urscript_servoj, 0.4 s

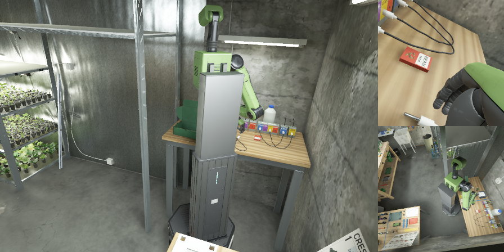R joints -27 23 116 -114 150, 178 -345 945, 10 -3 -99, -79 -61 -6, 26, tips 15 26 125, 24 67 126, 6 67 125, -10 40 66. Torso joints 936. Base. Camera -1223 597 1688, 86 -32 -40, -33 -94 4
servoj([-0.4788, 0.4009, 2.0234, -1.9914, 2.6221])
rq_move(186)
set_thumb([0.015, 0.026, 0.125])
set_index([0.024, 0.067, 0.126])
set_middle([0.006, 0.067, 0.125])
set_ring([-0.010, 0.040, 0.066])
set_torso([0.936])
set_base([0.000, 0.000, 0.0000])

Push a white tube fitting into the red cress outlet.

servoj([-0.5026, 0.3977, 2.0202, -1.9893, 2.6439])
set_thumb([0.015, 0.025, 0.124])
set_middle([0.006, 0.068, 0.126])
set_base([0.000, 0.000, 0.0001])
